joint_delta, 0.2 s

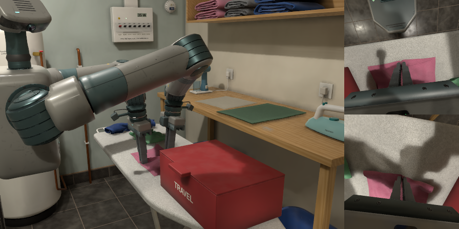R joints 110 5 -122 93 -62 62 73, 550 34 895, -12 0 -99, 0 -100 0, 7. L joints 94 21 -99 128 -97 83 -72, 442 35 895, 9 -1 -100, 0 100 -1, 6. Torso joints 667. Base. Camera 37 -1008 1369, 44 86 -25, 89 -46 -2

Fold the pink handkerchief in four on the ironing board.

R510502506501507510499501 L513497509499521509494494 B500500500
